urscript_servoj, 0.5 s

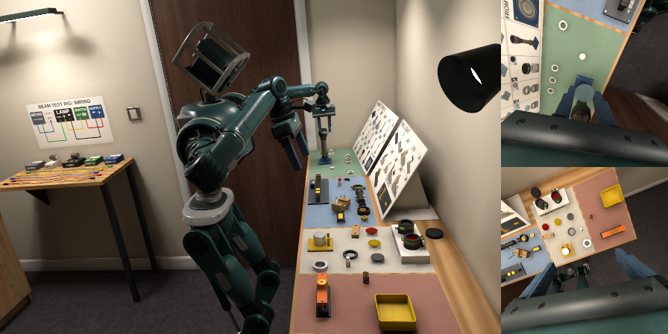R joints 101 74 -64 127 -80 109 -118, 355 -308 362, 28 -4 -96, -14 -99 0, 110. L joints 102 81 -102 78 -88 90 91, 414 570 195, 0 0 -100, -100 -8 0, 35. Torso joints 439. Base. Camera 440 -1331 723, -21 92 -34, 98 17 -14
servoj([1.7567, 1.2888, -1.1154, 2.2228, -1.3921, 1.9070, -2.0583]) # right
rq_move(0) # right
servoj([1.7730, 1.4215, -1.7815, 1.3675, -1.5387, 1.5630, 1.5929]) # left
rq_move(175) # left
set_torso([0.439])
set_base([0.000, 0.000, 0.0000])

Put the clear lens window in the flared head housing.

servoj([1.7761, 1.4211, -1.7579, 1.2363, -1.5485, 1.5987, 1.5636]) # left
rq_move(184) # left
set_base([0.000, 0.000, 0.0001])
